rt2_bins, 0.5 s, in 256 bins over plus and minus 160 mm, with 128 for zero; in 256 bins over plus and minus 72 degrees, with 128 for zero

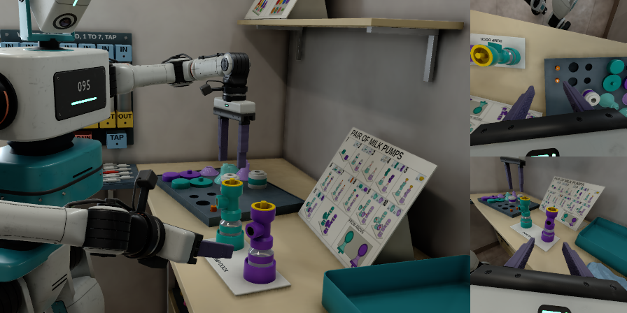R 476 -156 149, 31 86 -41, 94 -34 0, 73. L 395 332 180, 0 -1 -100, -77 64 0, 76. Base. Camera 714 -959 529, -23 94 -25, 97 24 3

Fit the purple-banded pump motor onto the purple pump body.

0 128 128 128 128 128 128 109 106 212 103 128 128 159 104 128 128 128
